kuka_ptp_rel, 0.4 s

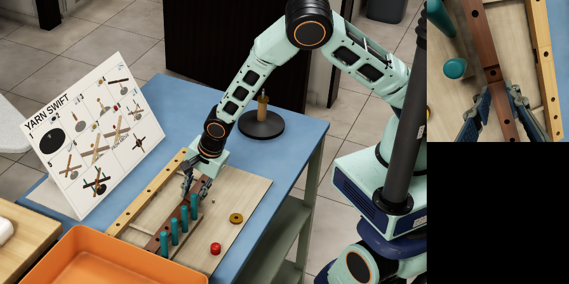R joints -70 45 -14 111 17 10 99, 331 431 40, 23 16 -96, 78 55 29, 29. Torso joints 404. Base. Camera -788 954 1191, 70 -36 -62, -46 -89 1

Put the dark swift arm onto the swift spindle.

PTP_REL {A1 -0.39, A2 -0.86, A3 -0.45, A4 0.32, A5 -0.06, A6 0.55, A7 0.05}
GRIP(0.0)
